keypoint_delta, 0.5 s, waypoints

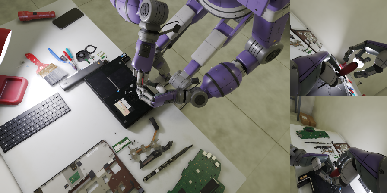R 45 628 401, -2 100 -4, -25 -4 -97, 38, tips 15 20 124, 24 73 125, 7 74 125, -10 39 63. L 38 681 399, -80 2 60, 60 5 80, 9, tips 16 -30 125, 21 -54 126, 4 -54 125, -10 -34 99. Base. Camera 788, 7 89 45, 100 -8 0

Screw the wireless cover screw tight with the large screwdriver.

R497497502442499484565502514t500499500i500502500m500500500r500501503 L500500500497500496503501503t500500499i501500500m500501499r500500500 B500500500
